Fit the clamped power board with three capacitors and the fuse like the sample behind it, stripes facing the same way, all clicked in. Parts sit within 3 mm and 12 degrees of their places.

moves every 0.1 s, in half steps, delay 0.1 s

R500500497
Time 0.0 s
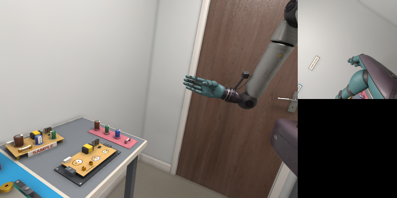C515 R553519412408483464464496593096t515488623i521606624m504606625r487607622l472604602e621448387

Rm500498500
Ri498500500m500481499r500489501l500498501
R501498498i496500500m500456485r500458494l502476507
Ri495500500m502445462r502436467l506446496
R501498498m502458456r503449447l507439468
Ri498500500m502482468r502476456l504462454
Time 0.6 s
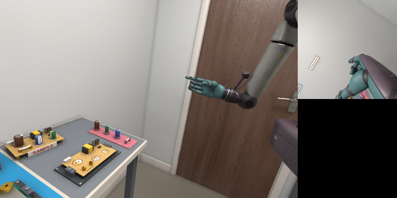C515 R553519412408483464464496593076t515488623i517605624m505553600r488551603l476564606e621448387

Rl502488463
Rm500499494l500500483
Rt500501500i500499500m500500496r500501495l501500494
R497500498t500511501i500489501
R495502496t500514501i500488501m500500498
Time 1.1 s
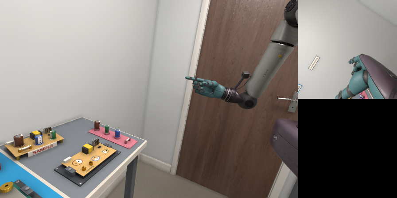C515 R553519412408483464464496593070t515489623i516604624m506544575r490540568l479539560e621448387

Rt500514499i499485495
Rt500511493i500486488
Rt500513485i500486483
Rt500511485i501490488
Rt501511489i501490494
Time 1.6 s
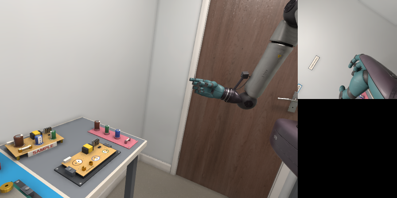C515 R552520412408483464464496593034t516512614i516578611m506544574r490540566l479539559e621449387

Rt502513495i502490499
Rt502515498i502488500
Rt501510499i501495500
R500498497i500495500
Ri500497500
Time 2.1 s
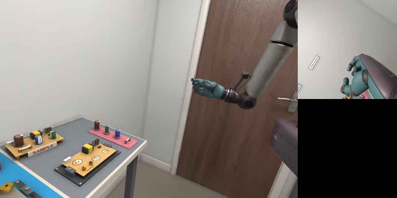C515 R552520412408483464464496593010t517530607i518565608m506544574r490540566l479539559e621449387

Rt499496499i500495498
Rt501507496i503486494m500500498r500500497l500501498
Rt500501499i500497499m501500500r500500499l500501500
Rt501510497i501492497m500500498r500500498l500500499
Rt500499501i498507503m500500501r500500501l500500501
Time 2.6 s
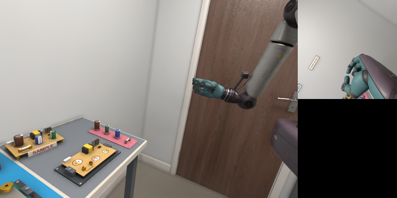C515 R552520412408483464464496593002t518533604i519556605m506543573r490540565l479540559e621448387

Rt500498502
R496500492501496498500m500500502
R485506484499490494500r500500501
R469514472498480489500e487498500
R451522456498470483500e483496500
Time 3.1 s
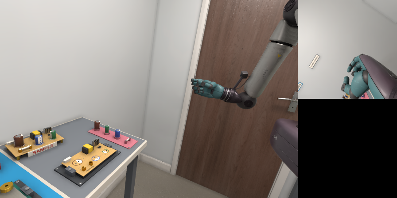C515 R551520410409484461461497592006t518532606i518562608m506543574r490540566l478540559e621448387

R438534439499458474500e476494499
R428544422501450466500e467492498
R425556410504442458500e458490496
R428568402510436450500e452488494
R435580399520432443500e446488492
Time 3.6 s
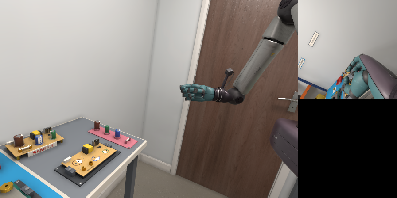C515 R539528398422499438438507578006t518532606i518562608m506543574r490540566l478540559e615447387

R448590406531432438500e441486489
R457594421543434435500e439484485
R462594444557438437500e437484481
R460588473572442444500e435482477
R449578502583448452500e435484474
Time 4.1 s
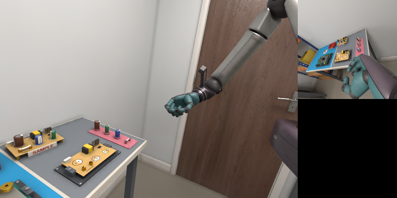C515 R529550378472545415414528544006t518532606i518562608m506543574r490540566l478540559e604445385

R431560529592456466500e437484473
R409536545596466482500e446488475
R397512548588480498500e459492482
R393492540578492513500e473498490
R399480529563502522500e484502498
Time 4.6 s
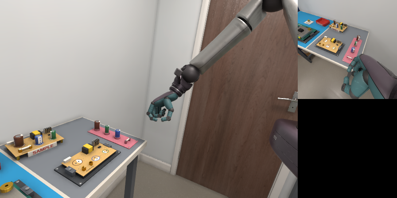C515 R514562386502589455409520536006t518532606i518562608m506543574r490540566l478540559e592443381

R409470522551508528500
R419464515543512529500
R430460510536512529500
R441458506530512527500e498508509
R450458503524510525500e500506507
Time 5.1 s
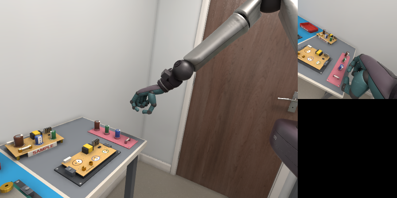C515 R496556392483598488410490543006t518532606i518562608m506543574r490540566l478540559e590444381

R460462500518508523500e501506506
R471470499512506517500e501506506
R483478500509504512500e499504504
hold
hold
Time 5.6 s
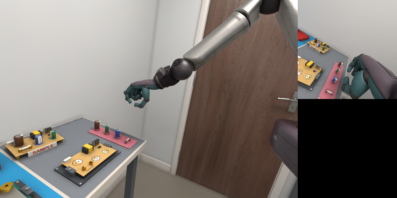C515 R488549392470595500415474546006t518532606i518562608m506543574r490540566l478540559e590445382

hold
hold
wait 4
R505526504
R508554509
R509590512
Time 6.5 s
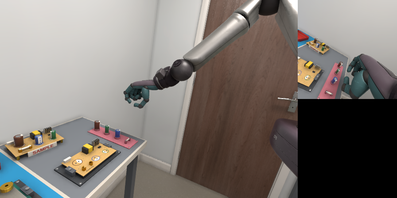C515 R488551393470595500415473546006t518532606i518562608m506543574r490540566l478540559e589445383

R508610513
R507618510
R506614505
R504594501e491594548
R504570498
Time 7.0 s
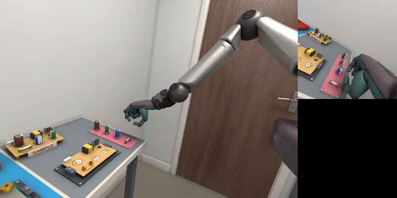C515 R489573395470595500415473546006t518532606i518562608m506543574r490540566l478540559e587463396

R503540500
R503518500
hold
hold
hold
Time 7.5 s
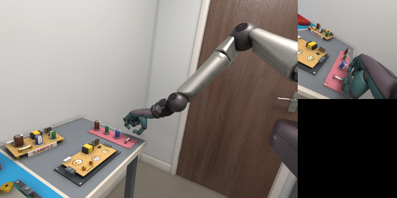C515 R489580395470595500415473545006t518532606i518562608m506543574r490540566l478540559e586473400

R496512495
R489524492
R486534489
R486536489
R490534490
R493530492
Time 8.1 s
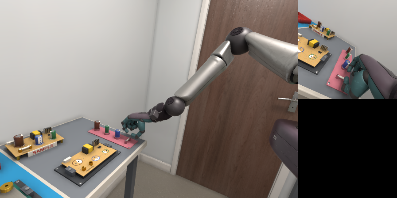C515 R487584394470595500415473546006t518532606i518562608m506543574r490540566l478540559e583477401

R496524495
R498520499
R500514497
R501510498
hold
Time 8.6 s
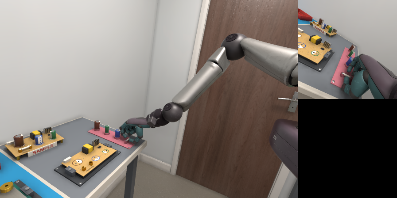C515 R486590393470595500415473546006t518532606i518562608m506543574r490540566l478540559e581482402

hold
hold
hold
Rt500505500i501495500
hold
hold
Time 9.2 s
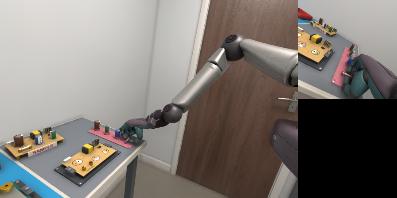C515 R486591393470595500415473546003t518534606i518559608m506543574r490540566l478540559e581483402

Ri500495500
Rt500501500i500495500
Rt500497500i500495500
Rt500499499i500499499
R501498498t500502498i500498498m500500498r500500498l501500499
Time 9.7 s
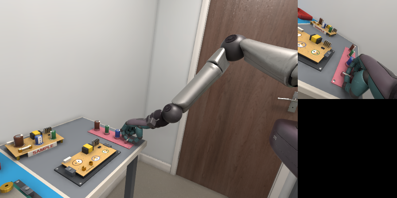C515 R486591393470595500415473546000t518535606i519554608m506543574r490540566l478540559e581483402

R501496498t501505497i501496496m500500497r500500497l501500497
R503490500t501505498m500500497
R503480500t501505499i501495498m500500497r500500497
R501466498m500500497r500500497l500500498
R496448489m500500497l500500498
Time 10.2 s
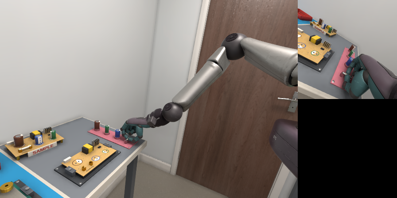C515 R486589394470595500415473545000t518537605i519553607m506544570r490540563l479540556e581482402

R488436476499500502500t500505498i501494497m500500497r500500497l500501498
R474444448498498503500m500500497l500501498e478456476
R459460417495498504500m500500497r500501497l500501498e459476475
R446480395491498506500
R442492384489498504500t500506497m500500497r500501498l500501498
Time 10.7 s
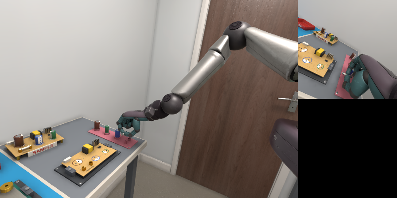C515 R481579385468595498415472545000t518537606i519553608m507544566r490541558l478541553e578473398

R439496380488498506500
R439498380488498506500
R439500380488498506500m500501499r500501499e427530468
R442504384488498506500e429534467
R448512399e436540472
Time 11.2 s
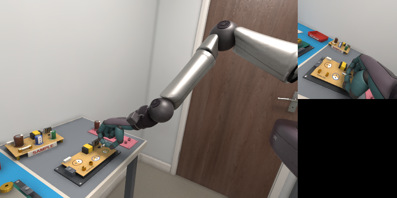C515 R470579363465593490416473546000t518537606i519553608m507544563r490541557l478542551e563476392

R459520417495500504500m500501500r499501499e441540471
R475528444
R487530468
hold
R500510497
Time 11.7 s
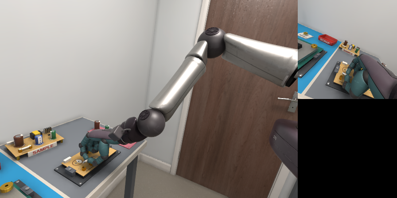C515 R461584347463592487416473547000t518537606i519553608m507545563r490543556l478542551e552483387

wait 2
R503500500
hold
R502504501495498504500t501509495i502491494
R502510501487498508500t502512493i503488492
R500514503484498508500
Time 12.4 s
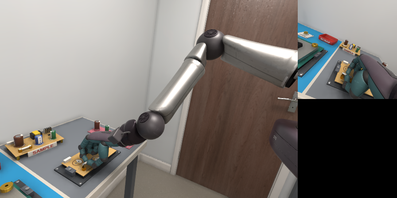C515 R461585346462592486416473547000t518537606i519553608m507545563r490543556l478542551e552485387

R500512503488498506500t502513493i503487492
R502508504t501513493
R504504505
R506504509
R507504510501500498500
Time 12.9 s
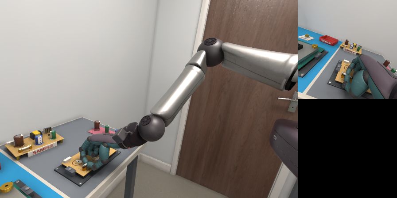C515 R461587347459589479416473548000t518537606i519552608m507545563r490543556l478542551e555491391

R506506509508500496500
R504510505516500492500
R502516501521502488500
R500520497524502488500
R500522497520500490500
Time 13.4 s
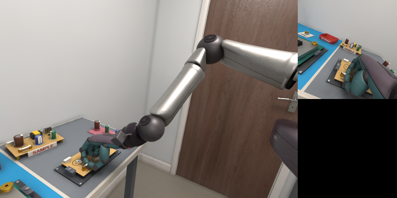C515 R461587347462591483416473546000t518538606i519552608m507545563r490543556l478542551e552488388

R501522496
R501516496505500496500
R501506498
R501498498497500500500
R501496498494500501500e510506513
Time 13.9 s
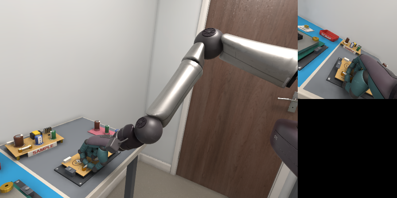C515 R461588347466594493415472544000t518538605i519552606m507545563r490543556l478542551e548485383

R501494498
hold
R501496498499500502500
hold
hold
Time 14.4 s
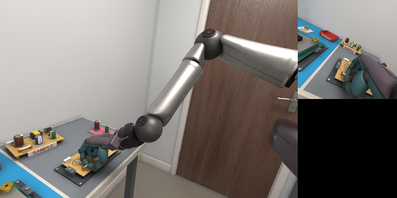C515 R461588347466593491415473545000t517537606i519552607m507545563r490543556l478542551e549485385

hold
Rt502510494i502491494
Rt501504498i501497498
Rt500499500i500501500
Rt500497500i500503500
R501498498t500494501i499505500
Rt500491502i498511500m500499505r500500503l501498502
Rt500494500i498509500m500498507r500499504l500499503
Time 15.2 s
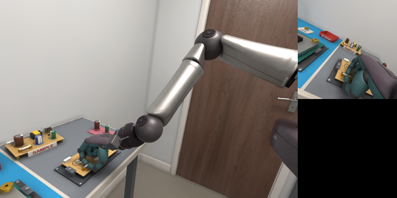C515 R461588347465593490415473545000t517535606i519554608m507545563r490543556l478542551e550486385

Rt500499500i499505500m500498507r500498507l501498506
Rt500502499m500500506r500499504
Rm500500505r500501504l500500503
Rr500500502l500500502
Rr500500502
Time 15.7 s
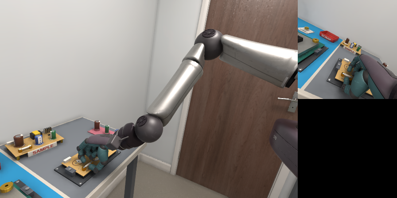C515 R461588347465593490415473545007t517531606i518563608m507543572r490541563l479539557e550485385

R502492501
R502476501r500499501l501500501
R502456501500498500500r500499501
R502432504504482498500
R503416512508464499500r500500501
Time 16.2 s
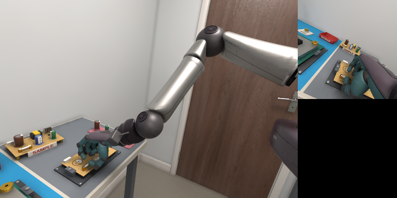C515 R461585347465593490415473545007t517531606i518563608m507543574r490540565l479539559e550483384

R508418533514448498500
R513432552515440496500
R520458567515444496500
R521478568511456496500
R517492550507474498500
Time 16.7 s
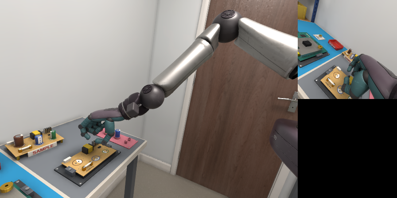C515 R462571354471595488405472513007t517531606i518563608m507543574r490540566l479539559e562469387

hold
hold
R502498501500498500500
hold
hold
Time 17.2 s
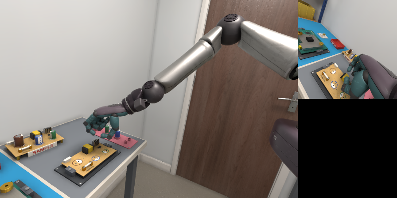C515 R464570360473596487404473501007t517531606i518563608m507543574r490540566l479539559e567470392

hold
Rt500499502i500501502m500500501
Rt501493509i499509511m499501512
Rt501479517i501524517m498511532
Rt499464516i504536514m499538547
Rt500465508i504530505m500559537
Rt497477500i505514499m502547518
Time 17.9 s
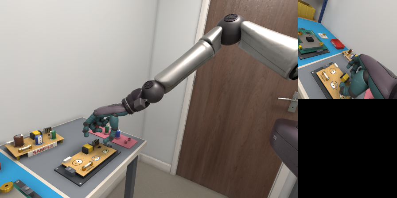C515 R464570360473596487404473501031t518518620i517580623m505547597r490540566l479539559e568470392

Ri504506498m501529502
Rm501511500
Rm500506500
R504498511500506500500t500511501i500491500m500488500
R512500531500514497500i500490500m500488500
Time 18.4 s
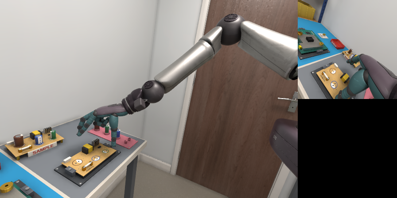C515 R464570360473596487404473501096t515488623i524602625m506606625r490540566l479539559e568470392

R517500550499530494500t500514501m500489500
R517500560500550490500t500511500i500492499m500488500e474442448
R516500562501566486500t499512500i500489500m500488500e449424415
R516498559502576484500t500511500i500489500m500488500e434420388
R517496558502580484500t500501500i500498500m500497500e426428375
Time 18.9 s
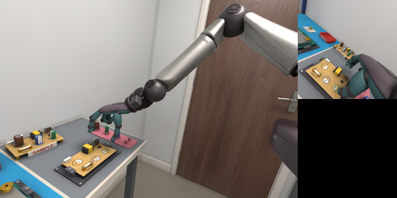C515 R467570370476597493405478524064t515507625i523586625m506586625r490540566l479539559e565463385

R515494556504582485500t500506500i500498500m500497500r500500499e427444371
R514494558504582485500t500502500i500495500m500495500r500499500e431462381
R513494557503582482500t500503500i500495500r500499500e442484404
R514496555503582482500i500499500m500499500r500500501
R515500554500582483500t500510499i500496500m500496499r500501499l500500499
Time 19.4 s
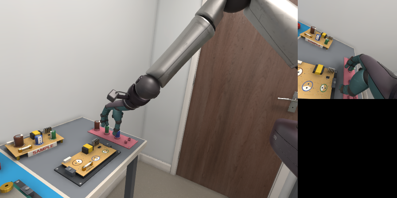C515 R470570382485599505431487571049t515514625i524578626m506577626r490540566l479539559e551452363

R518506556500580483500t500503500i500498500m500499500r500501500l500499500
R519514562499578482500t500507499i500495499m500495499r500500499l500500499
R520524557499566484500t500498500i500501500m500501500r500500501l500500501
R515534544498544489500i500501500
R510534527499524494500
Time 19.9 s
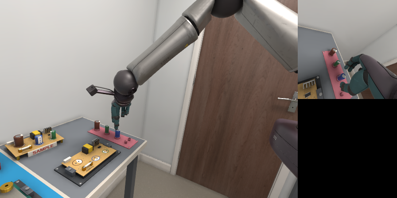C515 R473571394499600509473491596039t515520624i523574625m506574625r490540566l479539559e544459360

hold
hold
hold
hold
R503518500t500506500i500494500m500495500
